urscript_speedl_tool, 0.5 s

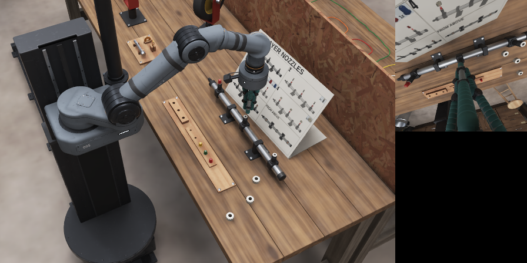R 188 1275 1162, -1 100 0, 77 1 -64, 10. Base. Camera 1426, 0 77 64, 100 0 0

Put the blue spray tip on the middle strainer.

speedl(in_tool([-0.001, -0.001, 0.007, 0.00, 0.00, 0.00]), a=5)
rq_move(239)
set_base([0.000, 0.000, 0.000])
